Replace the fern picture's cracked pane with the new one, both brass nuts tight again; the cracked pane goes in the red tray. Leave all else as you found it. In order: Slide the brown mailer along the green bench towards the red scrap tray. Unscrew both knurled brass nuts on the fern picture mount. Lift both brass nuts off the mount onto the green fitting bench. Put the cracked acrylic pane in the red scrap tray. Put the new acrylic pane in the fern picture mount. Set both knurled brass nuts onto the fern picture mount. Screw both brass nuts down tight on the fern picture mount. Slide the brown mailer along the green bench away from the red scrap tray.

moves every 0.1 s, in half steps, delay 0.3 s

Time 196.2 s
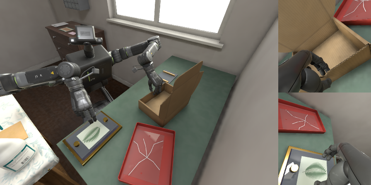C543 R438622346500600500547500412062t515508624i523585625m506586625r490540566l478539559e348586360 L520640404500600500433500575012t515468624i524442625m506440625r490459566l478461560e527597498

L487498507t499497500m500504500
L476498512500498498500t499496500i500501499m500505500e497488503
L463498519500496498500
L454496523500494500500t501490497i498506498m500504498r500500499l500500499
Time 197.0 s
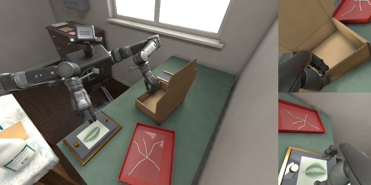C543 R438622346500600500547500412062t515508624i523585625m506586625r490540566l478539559e348585360 L513641407500600500431500573000t515462624i524448626m506448625r490459566l478461559e526595499

L439498530500494502500r500500497l500500498e490478490
L439498530500494500500i494512495m497511494r500500497l500500498
L439498530502494500500
L439498530502494500500r500499497l500499498
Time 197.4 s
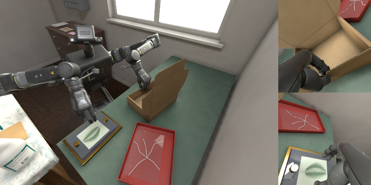C543 R438622345500600500547500412062t515508624i523585625m506586625r490540566l478539559e348585360 L501641413500600499428500570000t516462624i526450625m508448625r490459562l479461555e525593499

L439498530500494500500
L441498530500494500500
L445498529t505475489i495513494r499499498l500499498e483474479
L452498525502496502500e483474481
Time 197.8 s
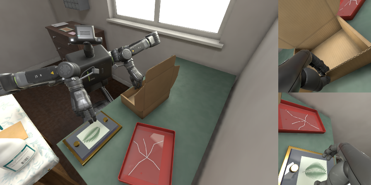C543 R438622345500600500547500412062t515508624i523585625m506586625r490540566l478539559e348585360 L490641418500600500425500567000t515461624i525450626m506448625r490459558l479460553e523589496

L464498520
L472498514500496500500
L484498510500498500500
hold
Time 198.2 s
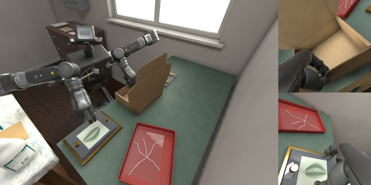C543 R438622345500600500547500412062t515508624i523585625m506586625r490540566l478539559e348585360 L479641423500600500423500564000t515461624i523450626m506448625r490458556l478459551e520584491

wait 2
Lt504481493i498510496m500509496r500499500
Lt501493498i499503499m500503499
Lt500501500i500499500m500499500r500501500
Lt500501500r500501500
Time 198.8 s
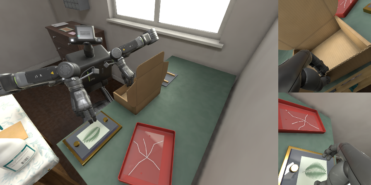C543 R438622345500600500547500412062t515508624i523585625m506586625r490540566l478539559e348585360 L477641424500600500423500563000t515462624i524450626m506448625r490458556l478459551e518582490

Lt500501500i500498500m499498500
Lt500502500i500498500m499498500
Lt500505500i499493500m500494500r500500501l500501501
Lt500511500i500487500m501489500r500502503l500501503
Lt500514500i500484500m501484500r500501506
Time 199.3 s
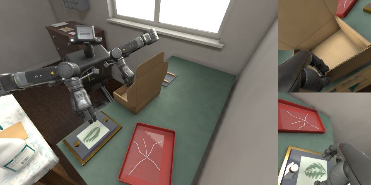C543 R438622345500600500547500412062t515508624i523585625m506586625r490540566l478539559e348585360 L477641424500600500423500563002t514464625i524448626m506447625r490458556l478459551e518582490

Lt501516500i500482500m500482500l501501506
Lt501517500i500482500m500482500r500500503l501501504
Lt500514500i500485500m500485500r500500502l500500503
Lt500508500r500500502l500500502
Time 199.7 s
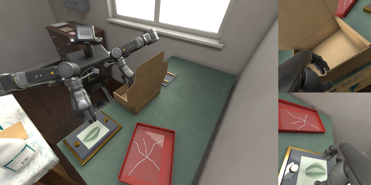C543 R438622345500600500547500412062t515508624i523585625m506586625r490540566l478539559e348585360 L477641424500600500423500563029t514476625i524433626m506432625r490460561l478460554e518582490

Lr500500502
Lr500500502
Lr500500502l501500501
hold
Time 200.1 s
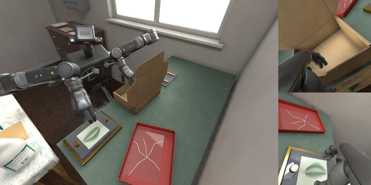C543 R438622345500600500547500412062t515508624i523585625m506586625r490540566l478539559e348585360 L477641424500600500423500563061t515492625i524416626m506415625r490460564l478461558e518582490

L498494502
R497496505 L498492502
R488494511 L498488500
R476492522 L500486502
R464490531 L498478502
R453488539e467518499 L498468502
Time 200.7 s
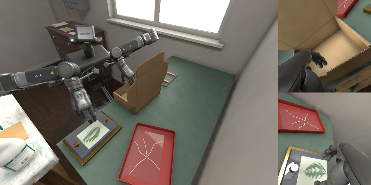C543 R438622346500600500547500412062t515508624i523585625m506586625r490540566l478539559e348585360 L477641424500600500423500563062t515492625i524415626m506415625r490460566l479461559e518581490

R448484544 L498456502
R447484545 L498450502
R448486544 L495444507
R450486544 L490440510
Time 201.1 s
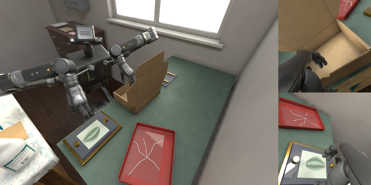C543 R430620352500600500547499412062t515508624i523585625m506586625r490540566l478539559e343587360 L477636424500600500423500563062t515492625i524415626m506415625r490460566l479461559e518580491

R450486542e472518504 L487440513
R450484542 L483446514e483474514
R458488534 L485456514
R469490527 L488468511
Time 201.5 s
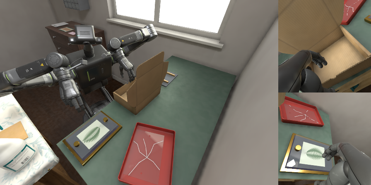C543 R422618359500600499547499412062t515508624i523585625m506586625r490540566l478539559e335589362 L476627425500600500423500563062t515492625i524415626m506414625r490460566l479461559e516577494

R483496516 L495484507
R495496507
L500498502
hold
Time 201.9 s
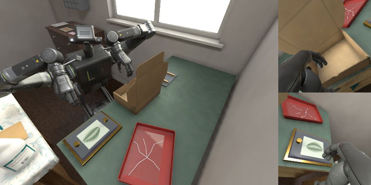C543 R413616366500600500547499412062t515508624i523585625m506586625r490540566l478539559e330591363 L473618428500600500423500563062t515492625i524415626m506414625r490460566l479461559e513573496

hold
hold
hold
hold
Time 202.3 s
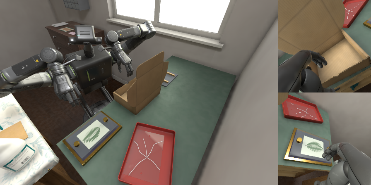C543 R413616366500600500547500412062t515508624i523585625m506586625r490540566l478539559e330591363 L473617427500600500423500563062t515492625i524415626m506414625r490460566l479461559e513573496

hold
hold
hold
hold
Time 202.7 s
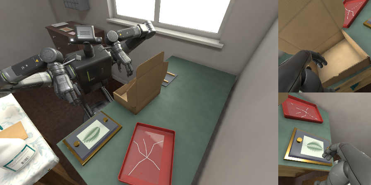C543 R413616366500600500547500412062t515508624i523585625m506586625r490540566l478539559e330591363 L473617428500600500423500563062t515492625i524415626m506414625r490460566l479461559e513572496

hold
hold
hold
hold
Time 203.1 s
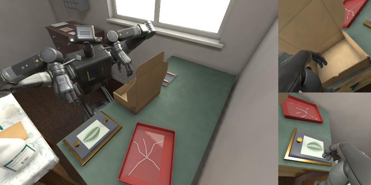C543 R413616366500600500547500412062t515508624i523585625m506586625r490540566l478539559e330591363 L473617428500600500423500563062t515492625i524415626m506414625r490460566l479461559e513573496

done
